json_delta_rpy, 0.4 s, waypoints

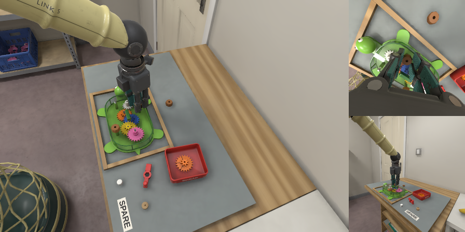R 793 -147 79, 1 0 -100, 24 -97 0, 24. Camera 668 -559 594, 32 49 -81, 88 -48 6

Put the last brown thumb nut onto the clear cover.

{"arm": {"position": {"x": -0.4, "y": -0.2, "z": 3.6}, "rotation": {"roll": 0.0, "pitch": 0.0, "yaw": 0.1}, "grip": 0.29}}
